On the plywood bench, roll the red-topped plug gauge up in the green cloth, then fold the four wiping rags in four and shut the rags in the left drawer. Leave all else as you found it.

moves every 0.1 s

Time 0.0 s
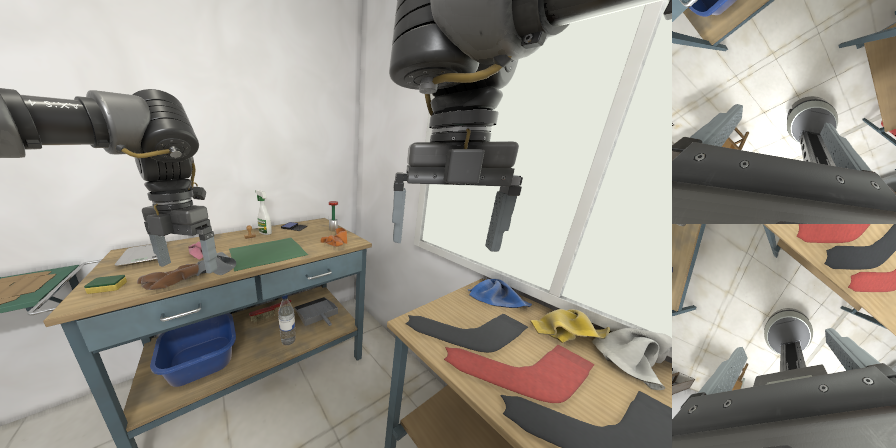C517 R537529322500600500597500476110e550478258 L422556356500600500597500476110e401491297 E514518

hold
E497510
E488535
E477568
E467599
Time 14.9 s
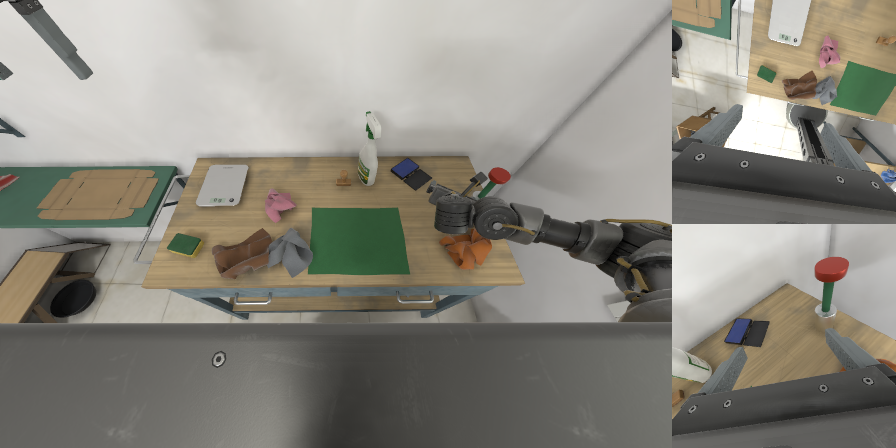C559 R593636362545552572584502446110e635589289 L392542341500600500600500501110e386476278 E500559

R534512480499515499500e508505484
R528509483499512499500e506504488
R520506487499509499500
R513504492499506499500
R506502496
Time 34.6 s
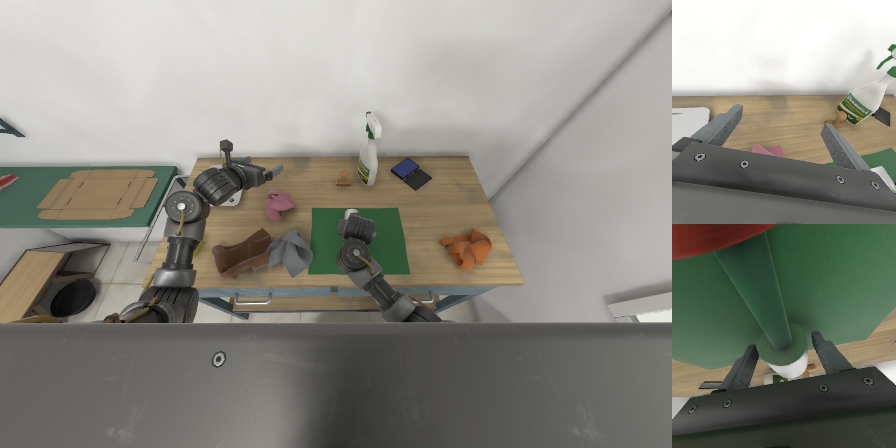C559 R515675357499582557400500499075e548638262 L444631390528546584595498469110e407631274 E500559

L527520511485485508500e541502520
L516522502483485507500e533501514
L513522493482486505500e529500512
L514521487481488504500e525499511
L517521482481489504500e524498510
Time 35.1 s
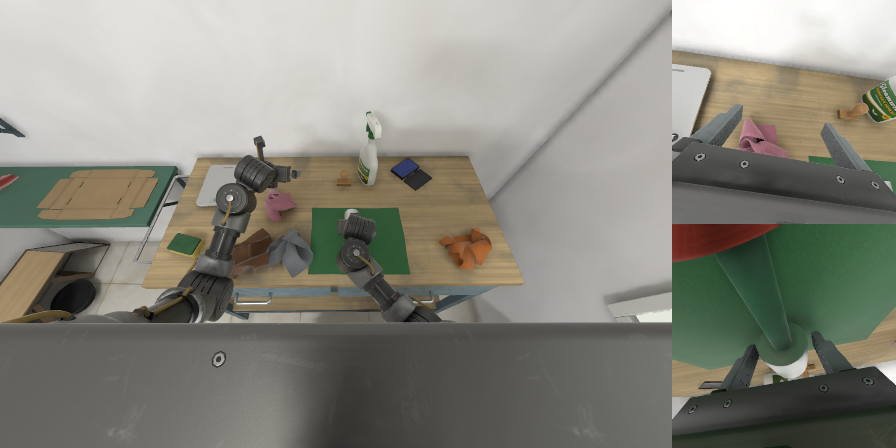C559 R515675357499582557400500499075e548638262 L454642389505571570600502491110e424631283 E500559

L519517479481492503500
R500499500 L522515475481494502500
L521512475482495501500
L521510475483496500500
L521508475485497499500e517496506
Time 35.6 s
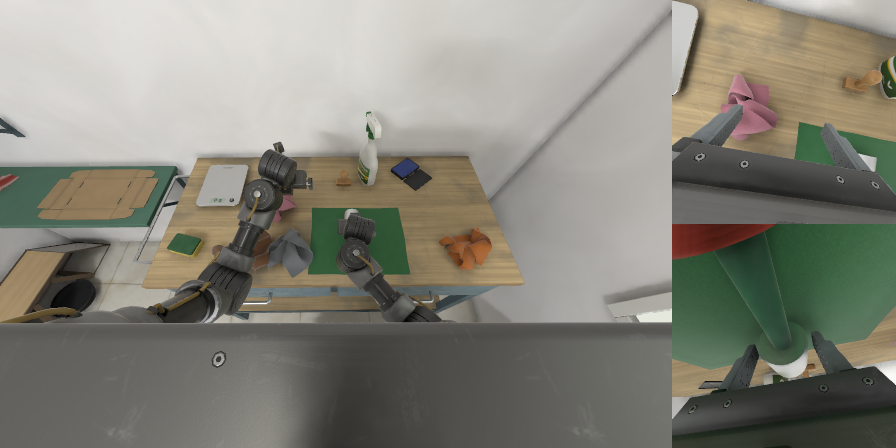C559 R515675357499582557400500499075e548638262 L465648377498589545600502500110e435630286 E500559

L520506477486498499500e512496506
L518504479488499499500
L516502482490499499500
L513502485492500499500
L510501488494500500500e505498503
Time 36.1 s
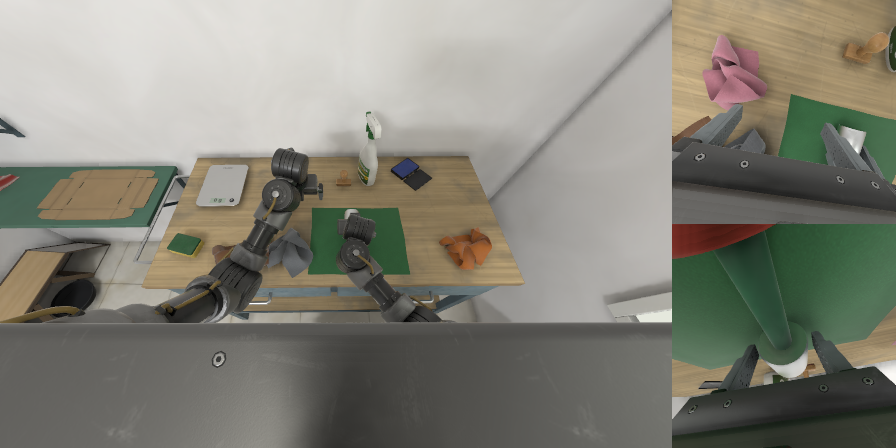C559 R515675357499582557400500499075e548638262 L472650368499595530600500501110e441629288 E500559

R500500500 L507501491495500500500e503498504
L504500496
hold
hold
hold
R500495500500499499500
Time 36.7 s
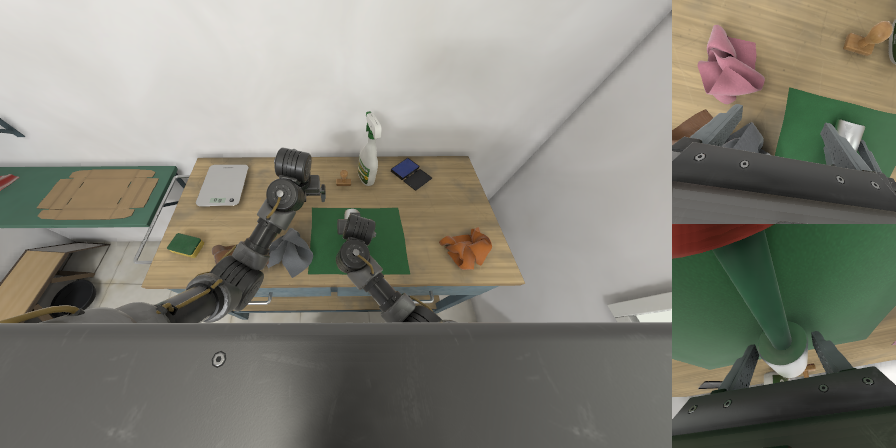C559 R515675357499582557400500499075e548638262 L474650366499597526600500501110e442628289 E500559

R500490501499498498500 L500500500500500500496
R500481503497496497500e502494521 L501501500
R500475504495495497500e501490532 L501502501500500500494
R498472504495493496500e511485546 L501502501
R497473503494492496500e536477563 L501502502
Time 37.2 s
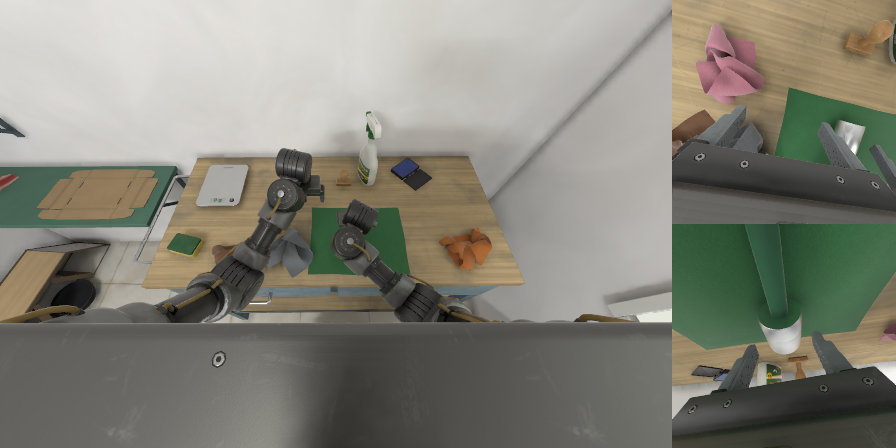C559 R514664358499585553401505490075e550634274 L474650366499597526600500501100e442628289 E500559

R500477502494491494500e547471565 L502502502500500500496
R505486501494489492500e538478542 L503503502
R503492499496485491497e522491515 L502503501500500500497
R500495496497482491500e513500502 L501503500
R498495495499481491500e509501500 L500502500500500500497
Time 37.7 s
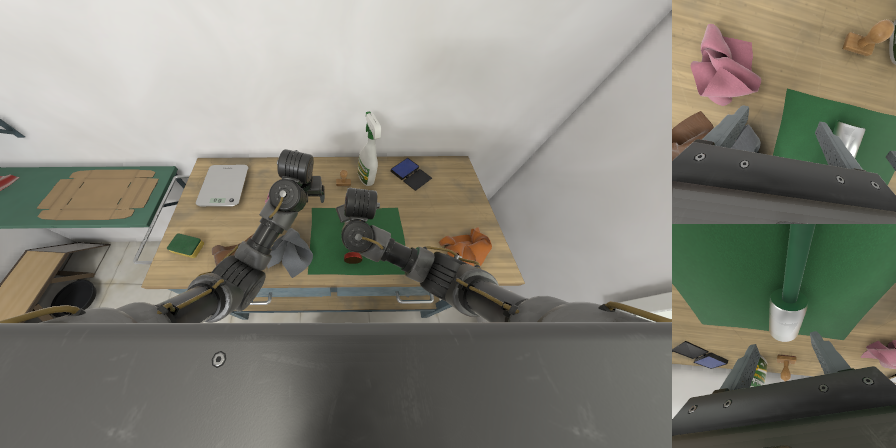C559 R514658358499588547406516469072e565627292 L475652367499597526600500501093e442628289 E500559

R499496495500482491500e508500500 L501503500
R499497495500482491496 L502503501
R499497494499482491500 L502503501
R499498493499482491500 L501502501500500500495
R498498493500481491500 L500502500
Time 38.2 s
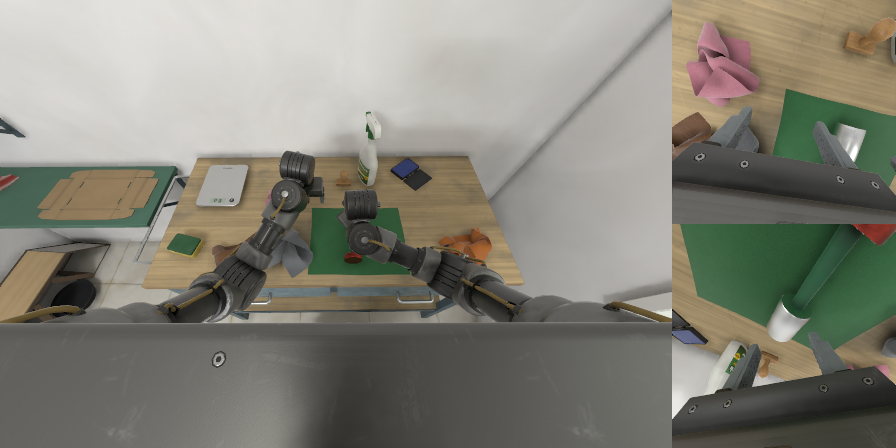C559 R514657355499589546424529441068e569626292 L476653367499597526600500501085e443628289 E500559

R498499492500481491497 L501502500500500499497
R498498492499482491500 L501503500
R498498492499482491500 L502503501500500500500
R498498492499482491500
R498499491500482491496 L501502501500500500495
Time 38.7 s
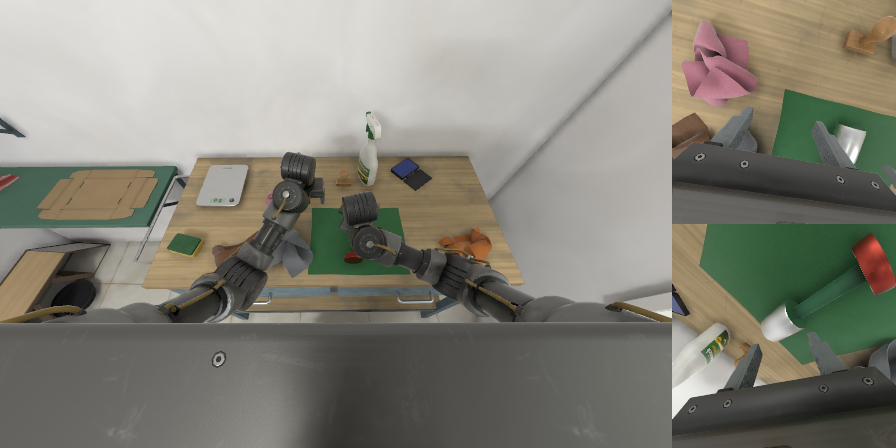C559 R513656351499590544455539420061e572626292 L476655368500597526600500501078e444628289 E500559

R498499490500482491500 L501502500
R497499490499481491500 L501503500
R497499490499481491500 L502503500
R497500491499482491496 L502503500500500500495
R498500491500482491500 L502503501
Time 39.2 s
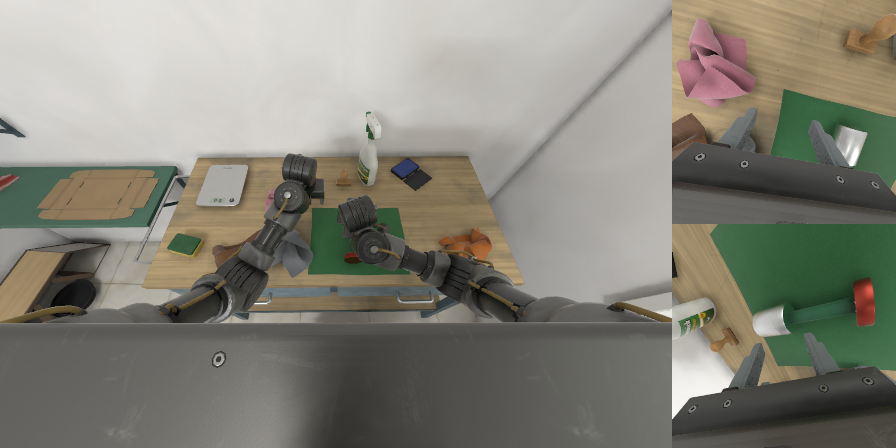C559 R512656347499590543487543411057e574627291 L477656368500597525600500501073e444628288 E500559

R498500490499482491500 L501503501500500500497
R497500490499482491500 L501502501
R496500490499482491497 L501502500
R496500490500481491500 L502503501
R496500489500481491500 L502503501500500500495
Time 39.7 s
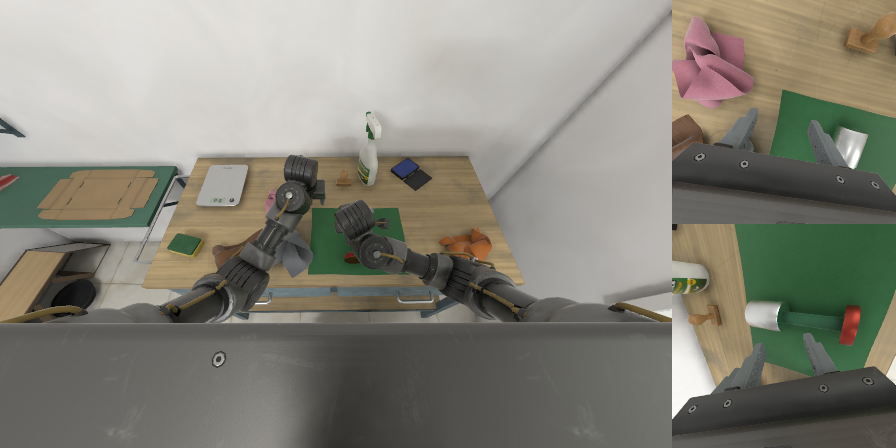C559 R510656341499590543526541413054e576627290 L478658368500597525600500501065e445628288 E500559

R495500489500482491500 L502503501
R494501489500482491500 L502502500
R493501489500481492500 L502502500499500500500
R492501488500481492497 L501502501499500500496
R492501487500482492500 L501502501499500500500
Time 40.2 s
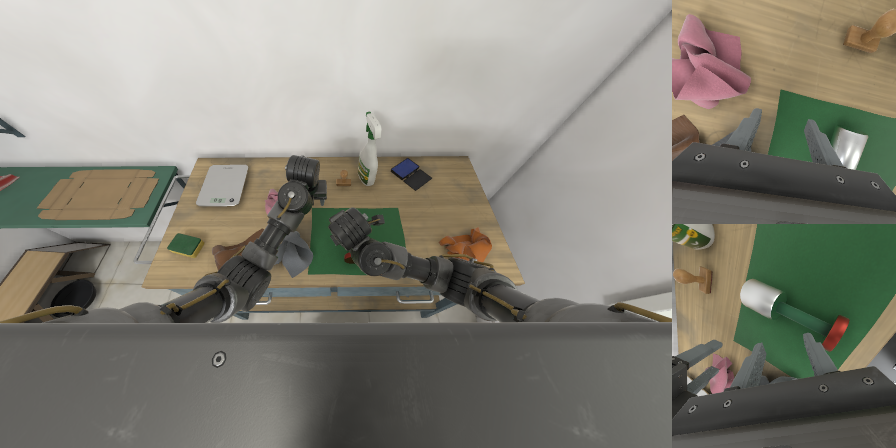C559 R507656336499590543558535427054e576628290 L479659369500597524600500501061e446628289 E500559

R491502487500482491500 L502502501499500500500
R491502487500481491500 L502502501499500500500
R490501487500481491500 L502502501499500500496
R490502487500482491500 L502502501499500500500
R489502487500482492500 L502502501498500500500
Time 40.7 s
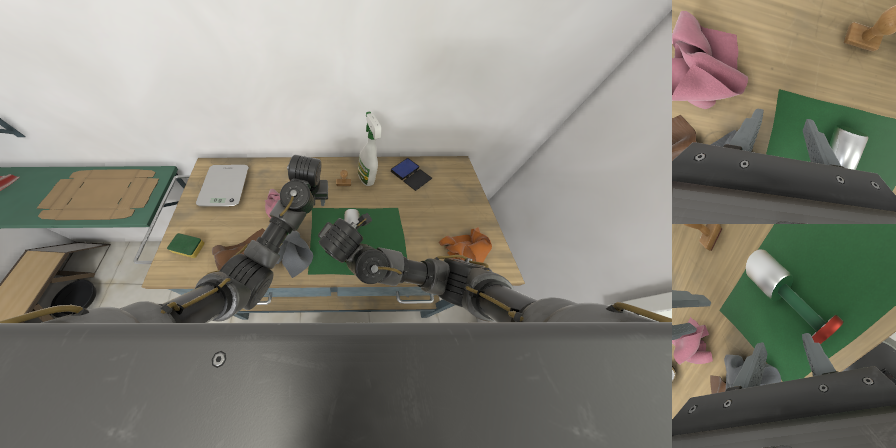C559 R502657329500590543583524450051e574628290 L480660369500597522600500501057e448627290 E500559

R489503486500482492500 L502502501
R489503485499481491496 L502502501498500500495
R488503486500481491500 L503503500
R486504485500482491495 L503503500499500500497
R485505485500482491500e489500501 L503505500498500500500
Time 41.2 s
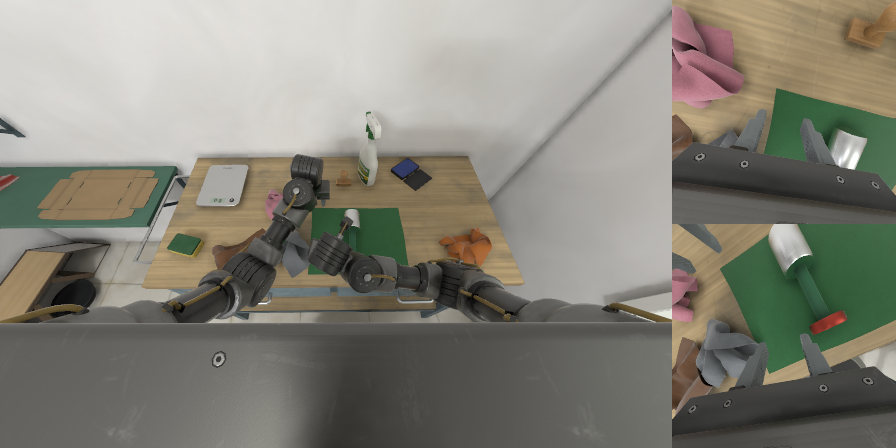C559 R496659322500590543597510479046e570629289 L481662370500598520600500501049e449626291 E500559

R485505485500482492500e488501500 L502505501498500500496
R484506486500484493500 L503506501
R484508487500487494497 L503507501499500500500
R485509490499492496500 L503509500
R487512492 L502511500
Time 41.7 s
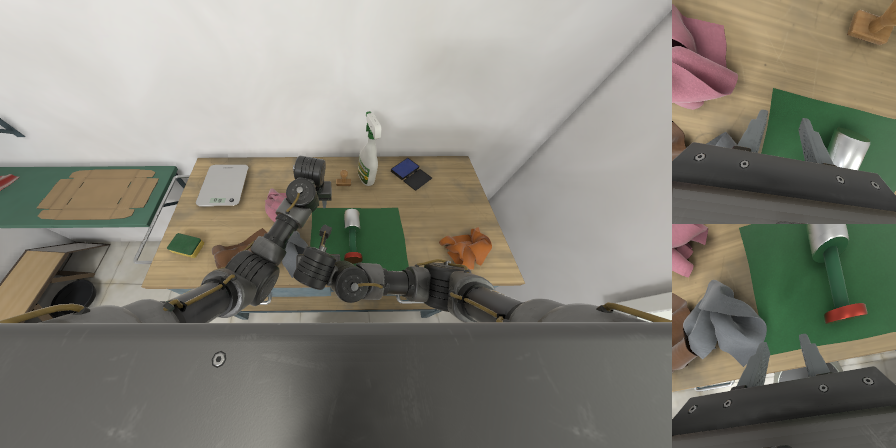C559 R488663316500591542600500501043e564629288 L482665370500598517600500501045e451625291 E500559

R489518495500499500500 L502515500
R490522496 L502517500500500500497
R492522498 L501518499
R494520498 L501515499500500500497
R496514499 L501511500
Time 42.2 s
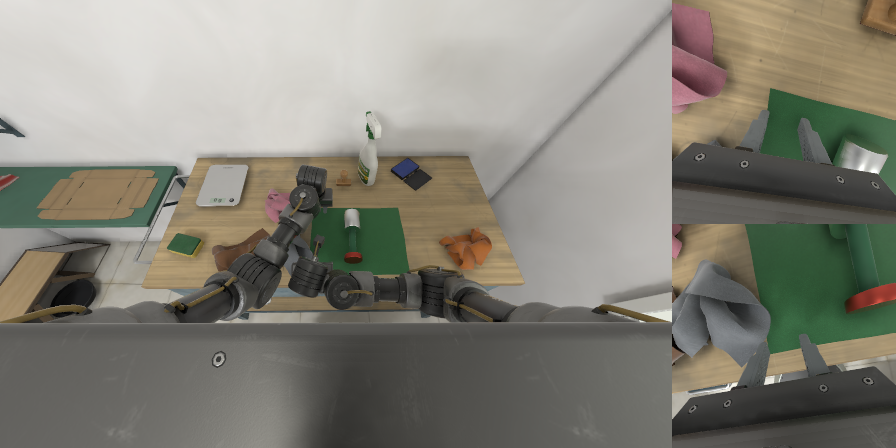C559 R484673314500590543600500501043e561631285 L483673370500599517600500501042e453626290 E500559

R497509499 L501507500
hold
L500501500
R500500500
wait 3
R501501500 L501501500
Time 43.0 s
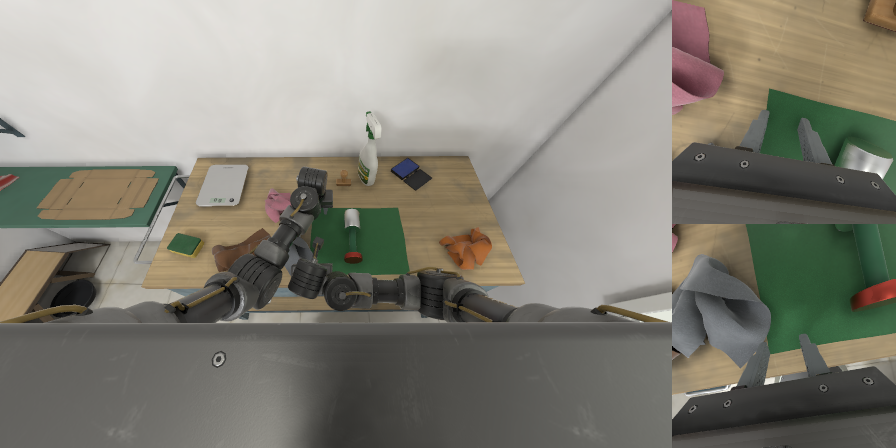C559 R484674314499590543600500501043e560631284 L483675370500598517600500501042e453626289 E500559

L502502500
R502503499 L503503500
R503504498 L504504500
R503504498 L504504500
R502502499
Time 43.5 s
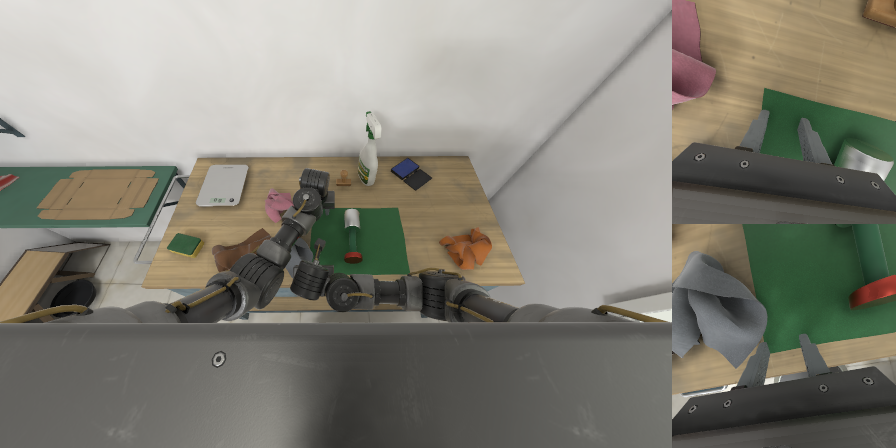C559 R485676314499590543600500501043e561631284 L485676370500598517600500501042e454625290 E500559

L501501500
hold
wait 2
R500501500 L500501500
R500502501 L500502500
R500502501 L500503500
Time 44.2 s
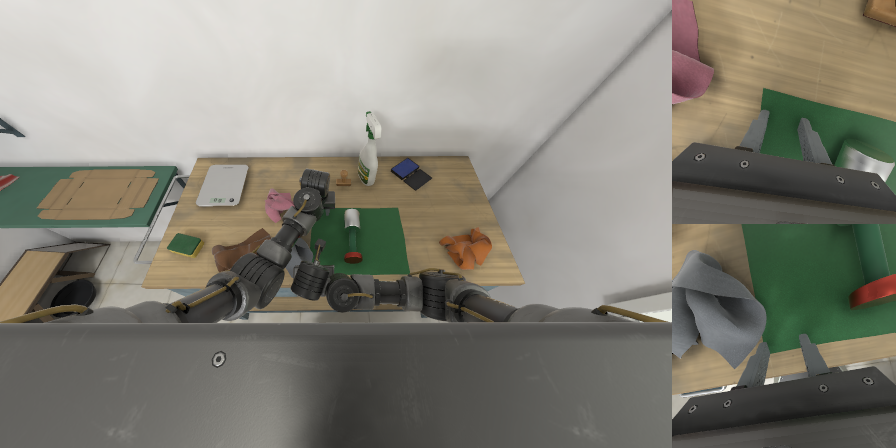C559 R485676314499590543600500501043e562632283 L485677370500598517600500501042e454625290 E500559

R500502501 L500503500
R500503501 L500503500
R500503501 L500503501
R500503501 L500503501
R500502501 L500503501
